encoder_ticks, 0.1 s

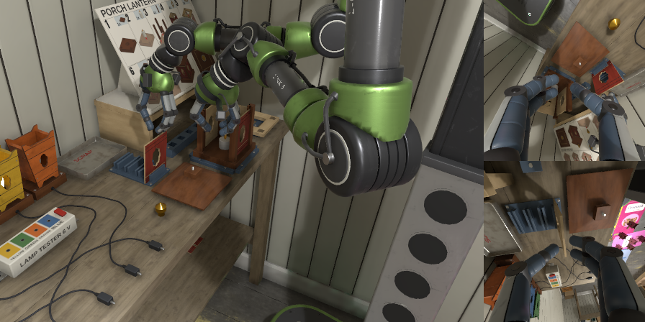R joints -29 19 70 0 -53 -154, 561 84 158, -14 24 -96, -98 -15 11, 16, tips 0 -17 145, 12 16 147, -12 16 147. L joints -34 -23 123 -34 -71 -98, 379 77 217, 21 -27 -94, 79 62 0, 17, tips 0 18 145, 12 -17 146, -12 -17 146. Torso joints 843. Base. Camera -115 742 668, 44 -71 -55, -83 -56 6
1724,2268,2842,2045,1450,298,16,0,-17,145,12,16,147,-12,16,147,1663,1786,3447,1658,1236,933,17,0,18,145,12,-17,146,-12,-17,146,843,0,0,2048

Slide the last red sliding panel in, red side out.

1719,2279,2822,2051,1461,289,16,0,-17,146,12,16,147,-12,16,147,1661,1786,3447,1657,1235,933,18,0,18,145,12,-17,146,-12,-17,146,843,0,0,2048
